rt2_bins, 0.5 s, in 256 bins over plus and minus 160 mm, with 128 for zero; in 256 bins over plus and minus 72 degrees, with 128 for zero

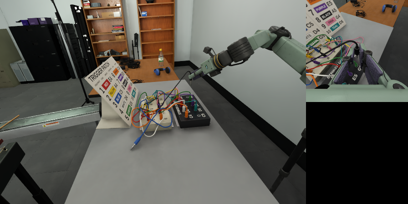R 689 -175 192, 63 -51 -59, -66 -75 -5, 13. Base. Camera 721 558 447, 22 -84 -49, -97 -22 -6

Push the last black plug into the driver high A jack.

0 134 108 85 117 122 136 255 128 128 128
